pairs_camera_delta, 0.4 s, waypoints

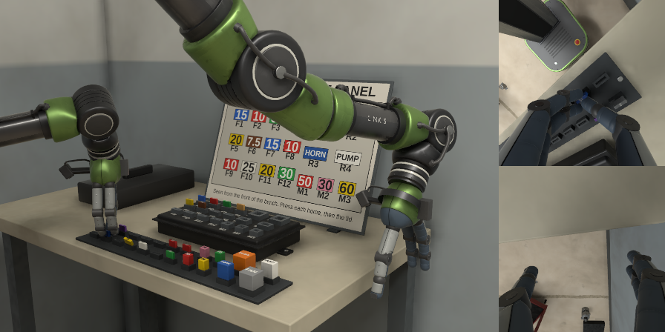R 244 176 904, 1 98 22, 66 -17 74, 126, tips 0 -75 146, 12 74 147, -12 74 147. L -271 120 1073, 2 99 10, -6 -10 99, 0, tips 0 8 144, 12 -7 146, -12 -5 145. Base. Camera 376, -1 -98 -22

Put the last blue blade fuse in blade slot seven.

R: position x=+0 y=+0 z=+0 | L: position x=+0 y=-10 z=-3 thumb thumb_x=+0 thumb_y=-15 thumb_z=-8 index index_x=+0 index_y=+13 index_z=-7 middle middle_x=+0 middle_y=+11 middle_z=-6 | base forward=+0 left=+0 turn_left=+0.0
